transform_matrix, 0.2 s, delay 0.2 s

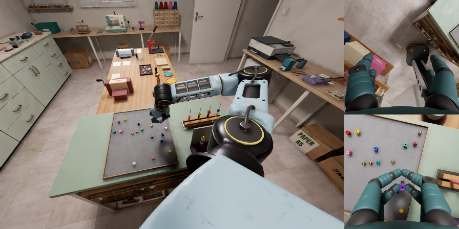R 416 -388 135, 33 -18 -93, -49 -87 -1, 0, tips 19 -6 130, 19 7 130, -19 15 131, -19 -12 131. L 402 319 359, 0 0 -100, 0 -100 0, 112, tips 19 66 131, 19 -66 131, -19 -66 131, -19 66 131. Base. Head -54 46. Camera 100 -66 620, 40 -57 -72, -81 -58 0
right matrix: 0.804 -0.493 0.333 0.416 -0.460 -0.870 -0.179 -0.388 0.378 -0.009 -0.926 0.135; gripper: 0.000; thumb: 0.019 -0.006 0.130; index: 0.019 0.007 0.130; middle: -0.019 0.015 0.131; ring: -0.019 -0.012 0.131
left matrix: 1.000 0.000 -0.003 0.402 0.000 -1.000 -0.001 0.319 -0.003 0.001 -1.000 0.359; gripper: 0.112; thumb: 0.019 0.066 0.131; index: 0.019 -0.066 0.131; middle: -0.019 -0.066 0.131; ring: -0.019 0.066 0.131
base: 0.000 0.000 0.000
head: -0.950 0.801

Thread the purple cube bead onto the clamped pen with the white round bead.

right matrix: 0.738 -0.606 0.297 0.344 -0.562 -0.796 -0.226 -0.491 0.374 0.000 -0.928 0.175; thumb: 0.019 -0.005 0.129; index: 0.019 0.004 0.129; middle: -0.019 0.009 0.129; ring: -0.019 -0.006 0.129
left matrix: 1.000 0.000 -0.002 0.402 0.000 -1.000 0.000 0.318 -0.002 0.000 -1.000 0.359
